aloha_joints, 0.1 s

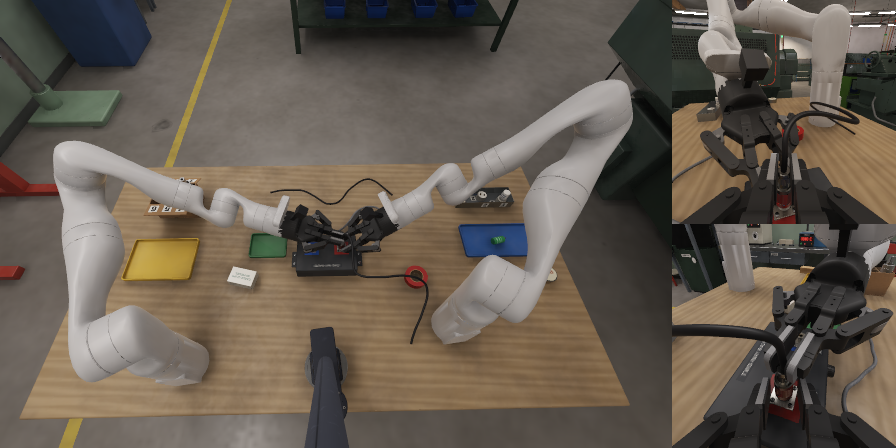R joints -44 74 -51 133 -30 14 142, 302 -100 890, -16 87 -47, 98 18 0, 27. L joints -21 89 -56 115 -45 26 154, 305 -65 921, -35 -93 -14, -93 36 0, 11. Camera -92 -10 1632, 52 -7 -85, -14 -99 0
[-0.374, 1.550, -0.974, 2.013, -0.777, 0.460, 2.687, 0.13, -0.770, 1.287, -0.897, 2.324, -0.519, 0.252, 2.471, 0.31]

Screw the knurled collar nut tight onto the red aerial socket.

[-0.373, 1.551, -0.973, 2.012, -0.777, 0.459, 2.687, 0.45, -0.771, 1.288, -0.897, 2.324, -0.520, 0.252, 2.470, 0.38]
